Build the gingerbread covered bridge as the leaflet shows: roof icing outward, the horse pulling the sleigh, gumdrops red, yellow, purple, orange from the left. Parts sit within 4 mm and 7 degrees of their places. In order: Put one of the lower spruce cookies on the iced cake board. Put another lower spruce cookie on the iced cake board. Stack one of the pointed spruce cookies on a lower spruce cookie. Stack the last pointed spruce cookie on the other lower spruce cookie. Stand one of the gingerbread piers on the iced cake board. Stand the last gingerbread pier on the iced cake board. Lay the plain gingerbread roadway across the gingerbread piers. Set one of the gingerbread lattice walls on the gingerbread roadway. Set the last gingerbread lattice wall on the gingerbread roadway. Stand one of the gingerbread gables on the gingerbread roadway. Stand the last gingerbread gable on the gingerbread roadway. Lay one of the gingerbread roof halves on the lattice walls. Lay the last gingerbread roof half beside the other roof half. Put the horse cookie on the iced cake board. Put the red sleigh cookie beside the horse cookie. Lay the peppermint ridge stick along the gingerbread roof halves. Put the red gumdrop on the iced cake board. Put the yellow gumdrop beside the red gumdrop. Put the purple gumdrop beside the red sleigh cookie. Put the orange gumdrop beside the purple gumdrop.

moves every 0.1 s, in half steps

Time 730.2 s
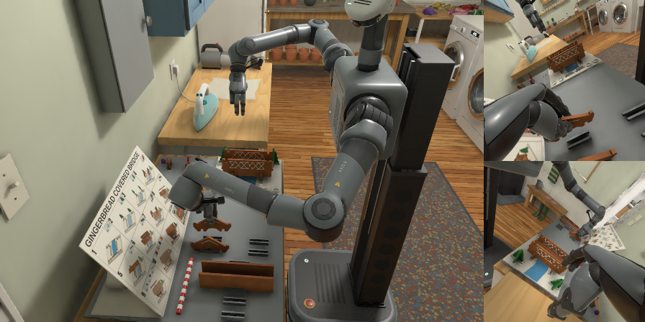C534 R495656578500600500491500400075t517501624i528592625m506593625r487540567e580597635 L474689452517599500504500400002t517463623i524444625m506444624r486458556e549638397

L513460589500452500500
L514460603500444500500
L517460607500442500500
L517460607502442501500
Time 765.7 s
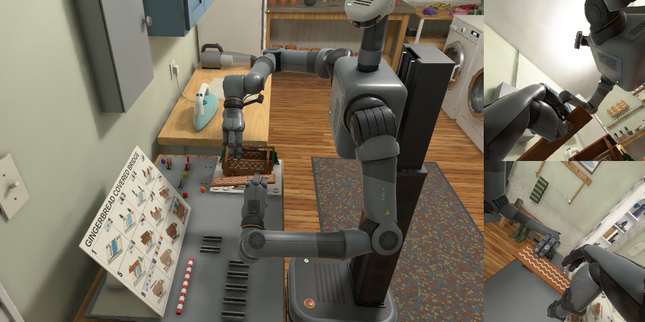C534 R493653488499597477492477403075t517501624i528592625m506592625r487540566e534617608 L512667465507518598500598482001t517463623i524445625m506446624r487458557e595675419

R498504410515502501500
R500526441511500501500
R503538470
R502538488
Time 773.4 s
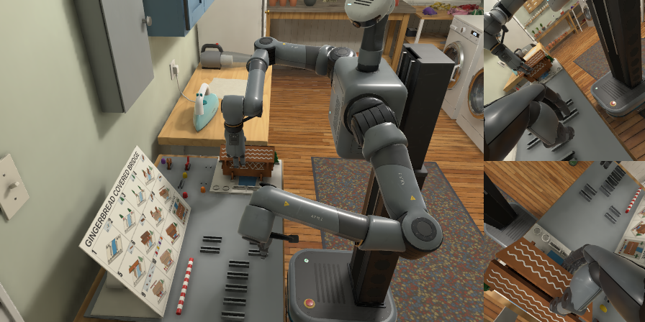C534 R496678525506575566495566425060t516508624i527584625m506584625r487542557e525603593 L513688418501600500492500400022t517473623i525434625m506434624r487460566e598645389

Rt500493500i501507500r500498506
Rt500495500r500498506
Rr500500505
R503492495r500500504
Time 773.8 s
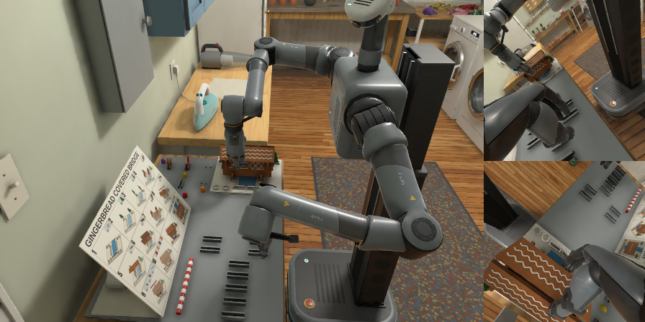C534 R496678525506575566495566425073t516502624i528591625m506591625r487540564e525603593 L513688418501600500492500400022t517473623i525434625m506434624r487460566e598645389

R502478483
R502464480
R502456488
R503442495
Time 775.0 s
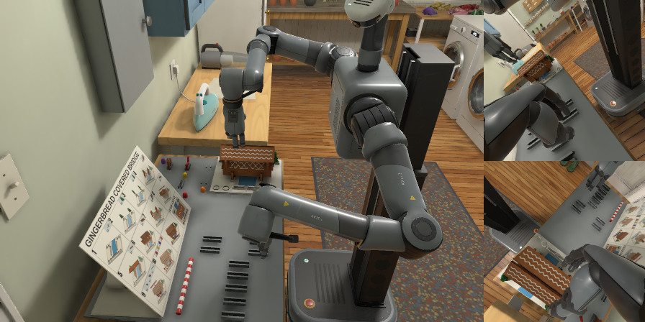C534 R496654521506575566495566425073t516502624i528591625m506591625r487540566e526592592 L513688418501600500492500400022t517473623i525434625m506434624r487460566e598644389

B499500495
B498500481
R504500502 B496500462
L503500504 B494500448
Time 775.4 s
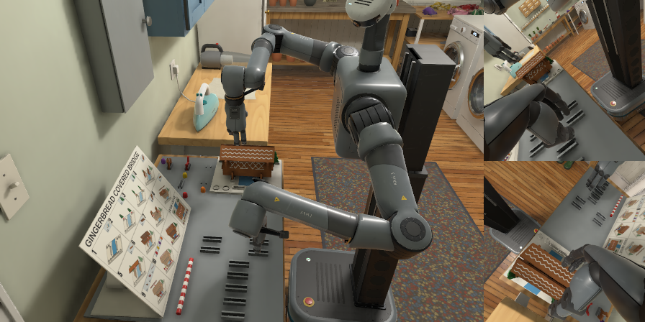C534 R498654529511575565489566426073t516502624i528591625m506591625r487540566e532592596 L508688425501600500485500401022t517473623i525434625m506434624r487460566e593645390

B494500446
R505502503 B495500454
B496500471
hold
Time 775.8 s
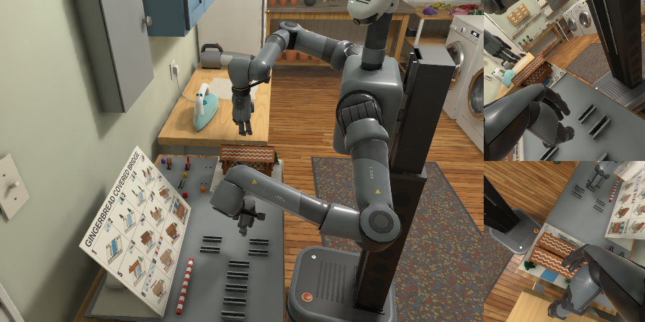C534 R504655544519575563480566427073t516502624i528591625m506591625r487540566e547592607 L500688439501600499473500404022t517473623i525434625m506434624r487460566e578644393

R501500494
L505502496
hold
hold
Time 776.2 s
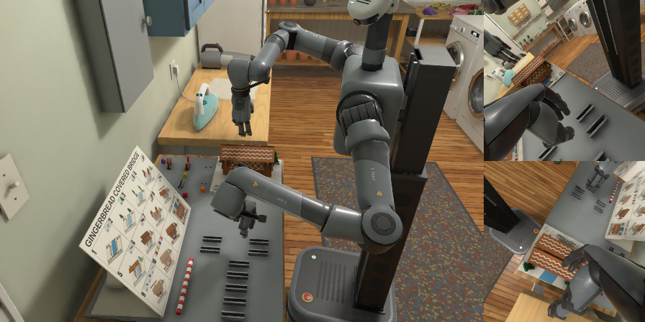C534 R504654542519575563481566427073t516502624i528591625m506591625r487540566e547592606 L501688437501600500474500404022t517473623i525434625m506434624r487460566e579644393

hold
hold
hold
Li500499500
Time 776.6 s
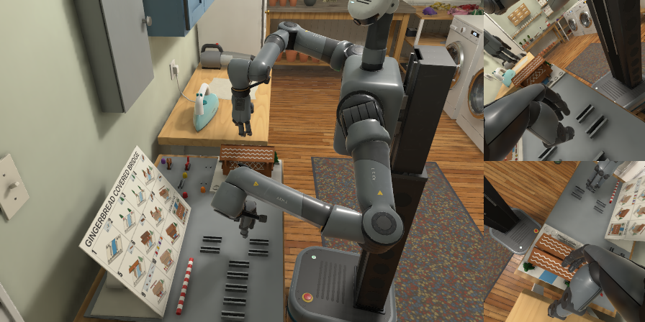C534 R504654542518575563481566427073t516502624i528591625m506591625r487540566e547592606 L501688437501600500474500404022t517473623i525434625m506434624r487460566e580644393

Lt500506501i501492502m500505497
Lt500519502i502478503m500517483
Lt500531500i503468500m500521466
Lt500533498i503471497m500513462
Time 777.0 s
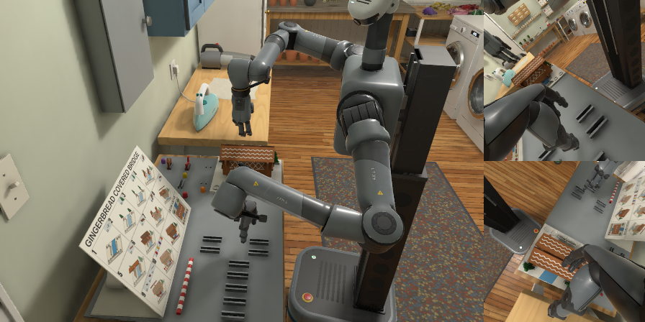C534 R504654542518575563481566427073t516502624i528591625m506591625r487540566e547592606 L501688437501600500474500404049t517496625i528407627m506455598r487460566e580644393

Lm500504474
Li501493498m500501488
Lt500503499m500502494
Lm500500495
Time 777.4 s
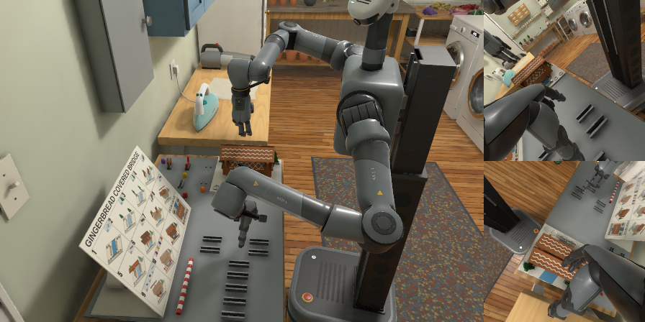C534 R504654542518575563481566427073t516502624i528591625m506591625r487540566e547592606 L501688437501600500474500404069t517512622i529395624m506457579r487460566e579644393

R505502507497500501500t500502500i500498500m500496500 L500500504500496500500t500496501i499504501
R508500523492500502500t500508500i499492500m500491500 L488500518500488500500t500489502i499509501
R512500545484500505500t500511500i499490500m500488500 L475502539501478498500t500484502i499511501
R517500578475500509500t500510500i499490500m500488500 L459502562504464497500t500486501i499512500
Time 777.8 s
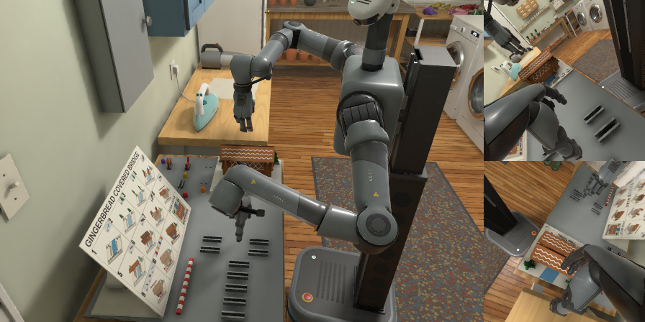C534 R505654549516581556479558422055t516510624i527582625m506581625r487540566e552593613 L496689443502600500486500401052t517499624i528406625m506456575r487460566e577646394

R521502600467502510500t500510500i499489500m500487500 L445502580504452497500t500490500i499511500
R524500611462502511500t500509500i499488500m500488500e616512583 L440500590503446499500t500491500i499511500
R527500615460500510500t500509500i499492500m500494500 L436500593504444500500t500490500i499511500
R526500616460500510500t500509500i499494500m500496500 L436502593505444498500t500490500i499511500
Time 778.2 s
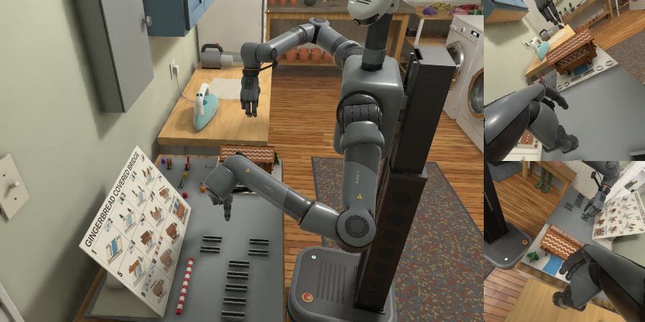C534 R509655573509595530475531408032t516521624i526570625m506569625r487540566e580595632 L482689463503600504526503404032t517487624i526421625m506456575r487460566e568651398

R525502614462502511500t501503499i500496499m500496499 L435502595505444498500t500492500i499512500
R522502607464502512500m500499500 L433502594504444500500t500493500i499513500
R519502595467500510500t500501500m500499500 L433502594504444500500t500493500i499506500
R515502569477500505500t500509498i500496499m500497498r500500499 L435502595504442500500t500490499i499507499e427548584
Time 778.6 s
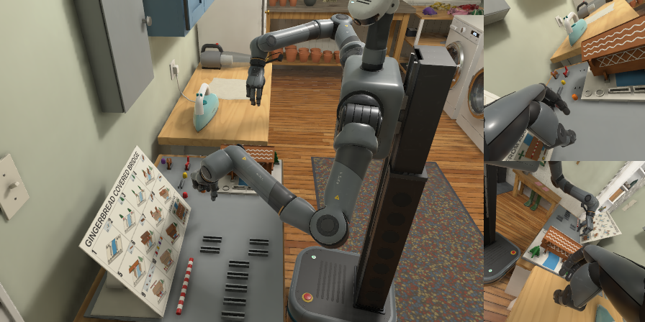C534 R513655594501600504473505404026t517524623i525566624m506566625r487540566e604593636 L467690483503600508564504423017t517478624i525433625m506456575r487460566e556657407

R509502541485500503500t501517496i499492498m500493497r500500497 L435502595504442500500t500497499i499506499e429550598
R506500519t500501500i500501500m500502500r500500501 L434502596504444500500i500501500e428542609
L434502596504444500500t500497500i500501500
Ri500505502 L435502595503442499500t501494499i500505498m500500499
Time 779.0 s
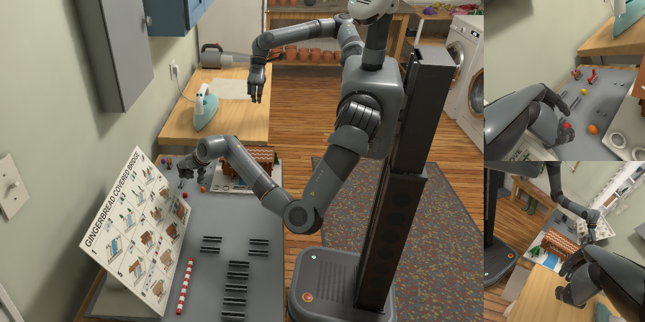C534 R514655598500600500473500404021t517529623i525566624m506567624r487540567e607592636 L451690503501599512590504457011t517474623i525437625m506456575r487460566e544667427

Ri500502501 L435502595504442497500t500500501i500501500
L436502597503444499500t500501500
L436502597503444499500t500493499i499505499m500501499r500500499
L436502597503444499500t500499500i500499500m500500501r500500501
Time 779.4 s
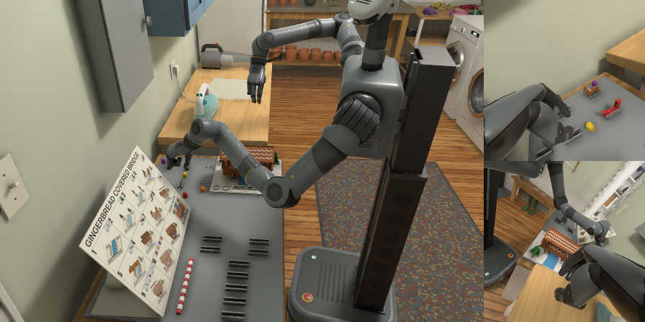C534 R514655598500600500473500404024t517527623i525567625m506567624r487540567e607592636 L436691524498599514600502499004t517469623i525441624m506456574r487460566e531666454

L441504596503446499500t500499500m500500501e436430631
L449504586503450499500r500500501e435406615
L455504571503456499500e444396611
L466500550502466501500e464404604
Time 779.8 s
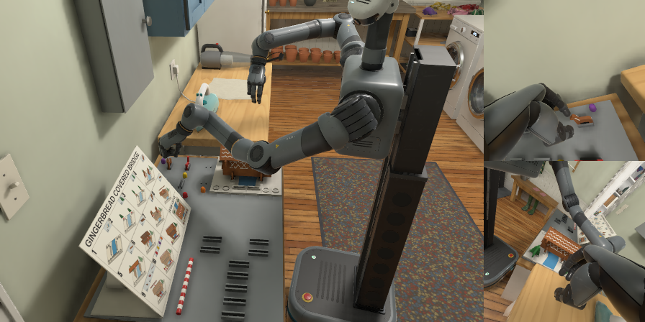C534 R514656598500600500473500404024t517527623i525567625m506567624r487540567e607592636 L424692542495599514594500533007t517470623i525437624m506456575r487460567e520651477

R503500499 L479498530502474501500e486422593
L493496512502486501500e498448567
hold
hold
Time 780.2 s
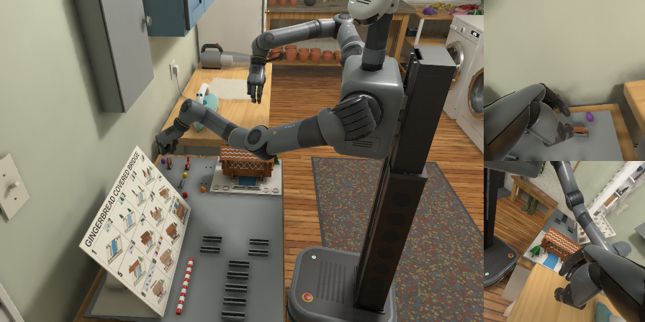C534 R514656598500600500473500404024t517527623i525567625m506567624r487540567e607592636 L421691545493599515591500542007t517470623i525437625m506456575r487460567e518643486

L510502494
hold
hold
hold
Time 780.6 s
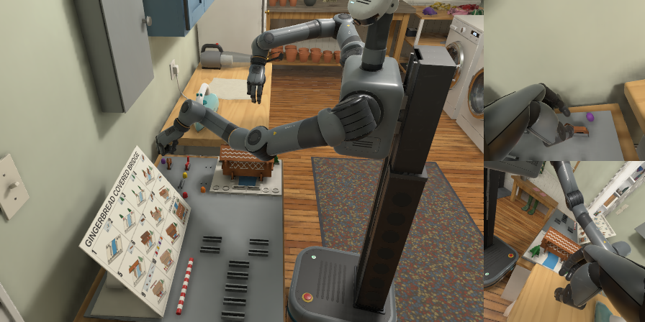C534 R514656598500600500473500404024t517527623i525567625m506567624r487540567e607592636 L421691545493599515591500541007t517470623i525437625m506456575r487460567e518643486

Le494470519
Le485462510
L508500493e480460507
L510502494498500499500e484460509
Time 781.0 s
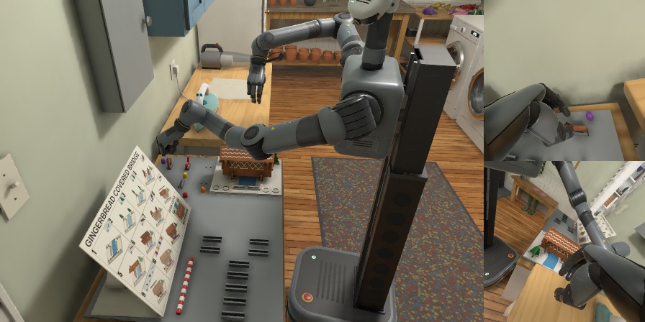C534 R514656598500600500473500404024t517527623i525567625m506567624r487540567e607592636 L421692545492599514591501542007t517470623i525437625m506456575r487460567e515639482

Le485458515
L507498495e488458518
L508500493e491458520
Le494460524
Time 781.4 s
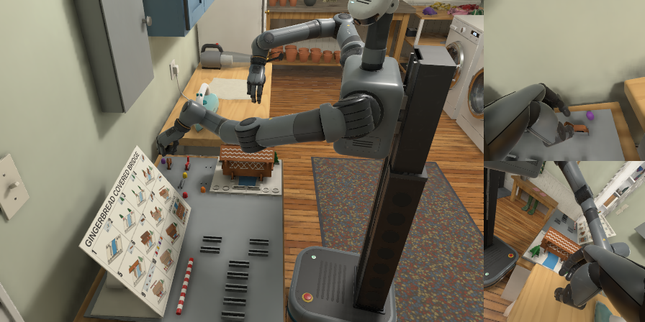C534 R514655598500600500473500404024t517527623i525567625m506567624r487540567e607592636 L421691545492599514591501542007t517470623i525437625m506456575r487460567e510631479

L508500493e495464529
Le498464533
L508500493e501466537
L510500494498500499500e505472541
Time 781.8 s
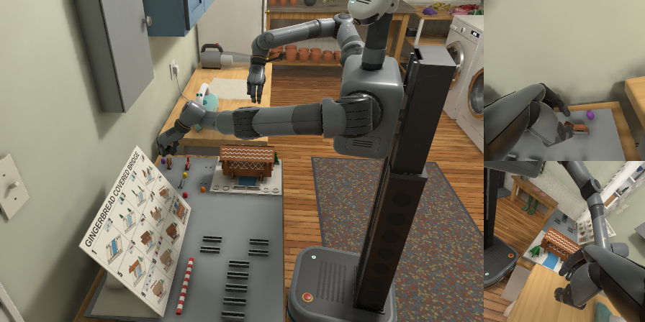C534 R513655598500600500473500404024t517527623i525567625m506567624r487540567e607592636 L421691545492599514591501541007t517470623i525437625m506456575r487460567e507621478

L508500493e510476544
Le512488541
L507498495
hold
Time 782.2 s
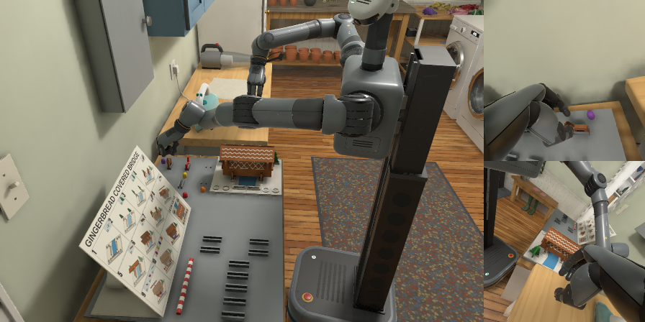C534 R514656598500600500473500404024t517527623i525567625m506567624r487540567e607592636 L421691545492599514591501541007t517470623i525437625m506456575r487460567e507613481

hold
L507514488500498500500
L505526482501498503500
L506534485
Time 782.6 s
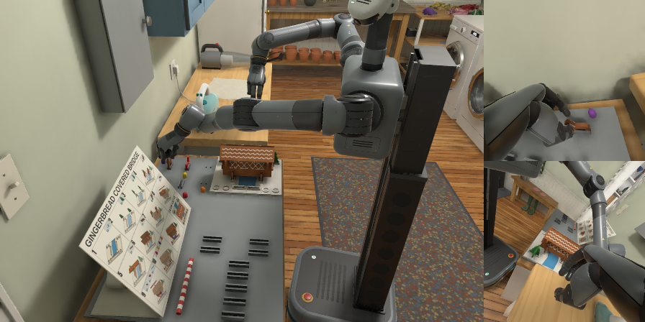C534 R514655598500600500473500404024t517527623i525567625m506567624r487540567e607592636 L420695544491599514591502542007t517470623i525437625m506456575r487460567e507615481

L507532492t500498500i500501500
L509524496t500496500i500503500e520534538
Li500504500e516526534
L507498495t500496500i500504500
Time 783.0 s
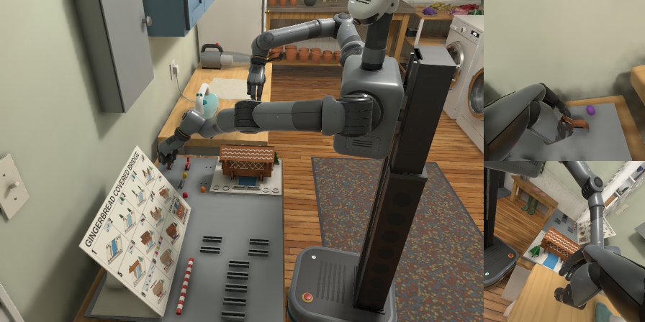C534 R514655598500600500473500404024t517527623i525567625m506567624r487540567e607592636 L420699544491599515591502542002t517467623i525440625m506456575r487460567e508618483

L509500491t500497500i500504500
Lt500497500i500504500
Lt500497500i500504500
L509498496t500496500i500504500
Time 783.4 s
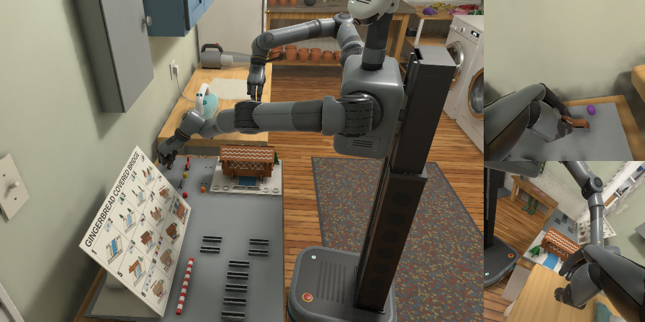C534 R514656598500600500473500404024t517527623i525567625m506567624r487540567e607592636 L420699543491599515591502542000t517464624i524444625m506456575r487460567e508618482

Lt500498499i500502499r500500499
Lt501495498i500506497m500500498r500500498
Lt501491497i499509496m500500497r500500497
Lm500500497r500500497
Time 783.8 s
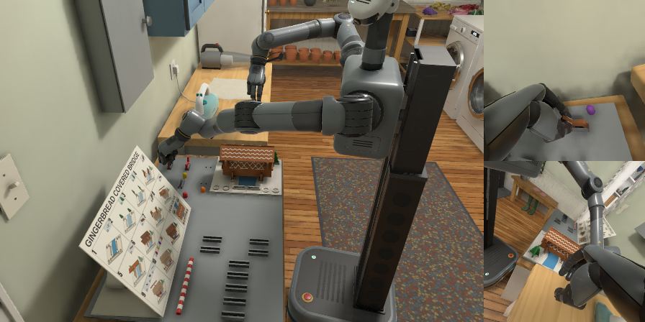C534 R514656598500600500473500404024t517527623i525567625m506567624r487540567e607592636 L420699544491599515591502542000t516463623i524446624m506456573r487460565e508618483

Lm500500497r500500497
L508498493t502491497m500500497r500500497
L507498490i499509497m500500497r500500497
Lm500500497r500500497
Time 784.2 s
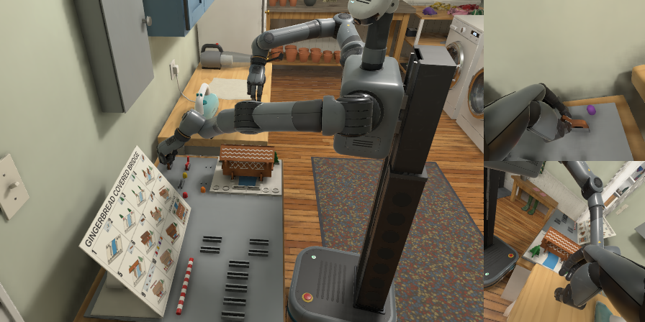C534 R514656598500600500473500404024t517527623i525567625m506567624r487540567e607592636 L420699543491599515591502542000t516462623i524445625m506456569r487460561e508618482

hold
Lt503492498m500500497r500499497
hold
L508488493m500500497
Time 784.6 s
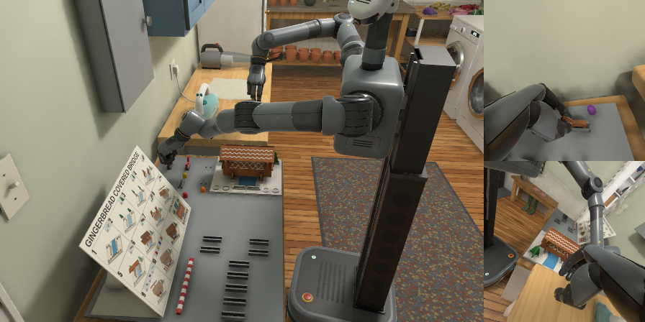C534 R514656598500600500473500404024t517527623i525567625m506567624r487540567e607592636 L420699543491599514591502542000t516463623i524446625m506456566r487459558e508618482

L507472490r500499499
L507452490
L510436490500502500500
L519426485498510499500e494456478
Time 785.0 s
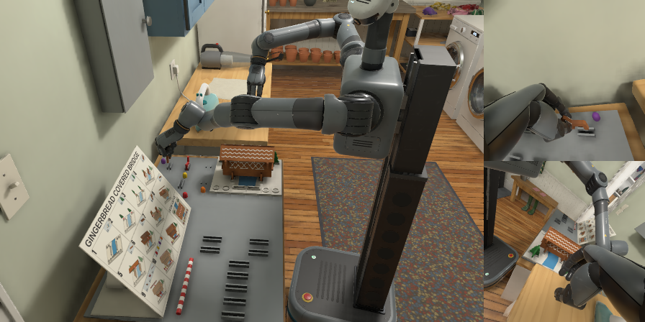C534 R513656598500600500473500404024t517527623i525567625m506567624r487540567e607592636 L421688542491599515591502541000t516463623i524446625m506456564r487458557e506611477

L536426476497522501500
L554430468498534504500
L572444455500546504500
L589462446498556504500e511458388
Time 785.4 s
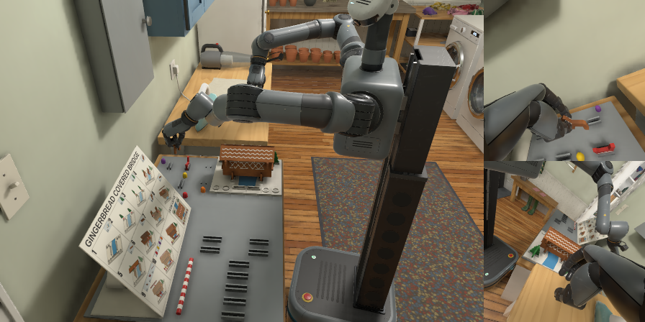C534 R514655598500600500473500404024t517527623i525567625m506567624r487540567e607593636 L433674535492598516599506513000t516463623i524446625m506456564r487458557e504596457

L598472441498562504500e521462393
L599476442498562504500
L598476444498562504500
L598476444498562504500
